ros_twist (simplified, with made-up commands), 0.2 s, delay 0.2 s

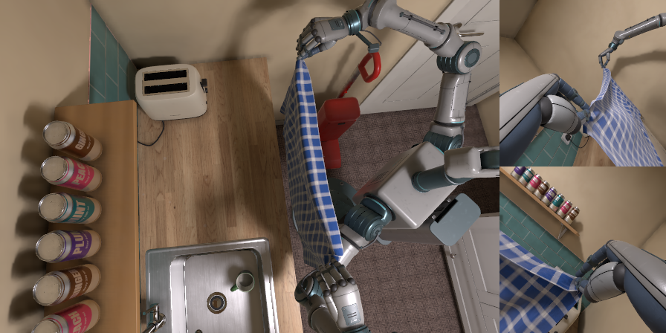R 572 56 636, 26 56 -79, 33 72 61, 0, tips 17 48 120, 21 61 122, 2 49 122, -12 51 120, -27 54 107. L 106 415 632, 55 -28 -78, -70 35 -62, 0, tips 17 -51 120, 20 -63 122, 3 -47 122, -13 -52 119, -27 -54 107. Camera 313 505 1358, 16 -15 -98, -68 -74 0

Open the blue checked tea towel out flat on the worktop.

right_twist: {linear: {x: 0.000, y: 0.000, z: 0.000}, angular: {x: 0.00, y: 0.00, z: 0.00}}
right_gripper: {position: 0.000}
right_thumb: {thumb_x: 0.000, thumb_y: 0.000, thumb_z: 0.000}
right_index: {index_x: 0.000, index_y: 0.000, index_z: 0.000}
right_middle: {middle_x: 0.000, middle_y: 0.000, middle_z: 0.000}
right_ring: {ring_x: 0.000, ring_y: 0.000, ring_z: 0.000}
right_little: {little_x: 0.000, little_y: 0.000, little_z: 0.000}
left_twist: {linear: {x: 0.000, y: 0.000, z: 0.000}, angular: {x: 0.00, y: 0.00, z: 0.00}}
left_gripper: {position: 0.000}
left_thumb: {thumb_x: 0.000, thumb_y: 0.000, thumb_z: 0.000}
left_index: {index_x: 0.000, index_y: 0.000, index_z: 0.000}
left_middle: {middle_x: 0.000, middle_y: 0.000, middle_z: 0.000}
left_ring: {ring_x: 0.000, ring_y: 0.000, ring_z: 0.000}
left_little: {little_x: 0.000, little_y: 0.000, little_z: 0.000}
